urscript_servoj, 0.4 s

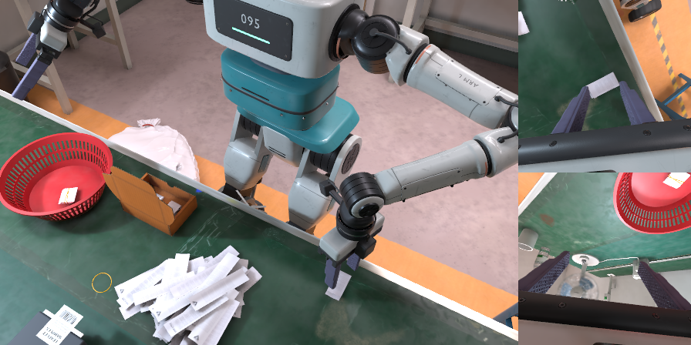R joints 103 83 -92 133 -127 93 -98, 457 -439 273, 57 -43 -70, 59 81 -1, 128. L joints 51 85 -70 124 -104 77 -62, 325 373 45, 0 0 -100, -97 22 0, 56. Torso joints 328. Base. Camera 797 526 881, -53 -41 -74, -61 79 -1
servoj([1.7945, 1.4526, -1.6013, 2.3293, -2.2180, 1.6219, -1.7036]) # right
rq_move(0) # right
servoj([0.8979, 1.4764, -1.2263, 2.1722, -1.8108, 1.3387, -1.0815]) # left
rq_move(143) # left
set_torso([0.328])
set_base([0.000, 0.000, 0.0000])

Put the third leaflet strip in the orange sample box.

servoj([0.9095, 1.4864, -1.1913, 2.1813, -1.7785, 1.3710, -1.8498]) # left
